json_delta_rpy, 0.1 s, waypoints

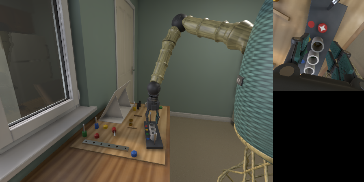R 577 -281 103, 1 0 -100, -91 -42 0, 53. Base. Camera 331 539 563, 39 -88 -28, -91 -41 1

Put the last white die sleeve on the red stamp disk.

{"arm": {"position": {"x": 37.8, "y": -82.5, "z": 1.2}, "rotation": {"roll": 0.0, "pitch": 0.1, "yaw": -0.5}}}
